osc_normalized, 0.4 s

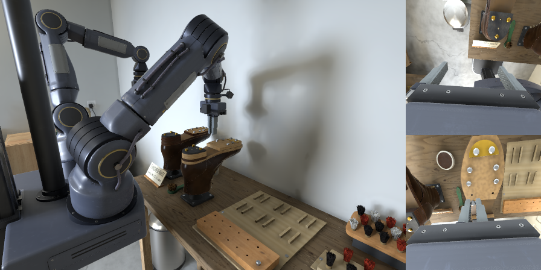R 523 -35 255, 0 0 -100, -1 -100 0, 10. L 364 259 340, 0 0 -100, 0 -100 0, 110. Base. Camera -43 -671 473, 61 75 -27, 78 -63 0

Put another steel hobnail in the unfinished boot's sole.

[0.010, 0.022, -0.107, 0.000, 0.000, 0.000, 1.00, 0.000, 0.000, 0.000, 0.000, 0.000, 0.000, -1.00, 0.000, 0.000, 0.000]
